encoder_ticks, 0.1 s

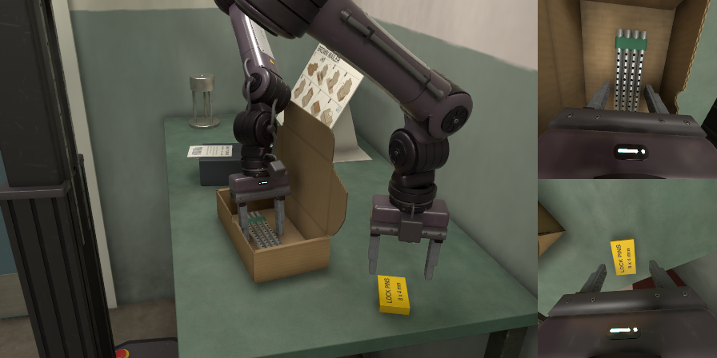R joints 52 32 -87 54 -56 -14 33, 500 -263 62, 0 0 -100, 96 -29 0, 77. L joints 44 10 -109 73 -36 -31 63, 299 -52 16, 4 -20 -98, -98 -22 0, 61. Torso joints 938. Base. Camera 203 -883 532, 12 90 -43, 99 -13 1
2642,2415,1053,2664,1413,1883,2427,77,2547,2161,812,2874,1638,1701,2762,61,938,0,0,2048

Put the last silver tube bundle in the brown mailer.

2642,2414,1053,2664,1413,1883,2427,77,2560,2170,815,2904,1621,1692,2780,61,938,0,0,2048
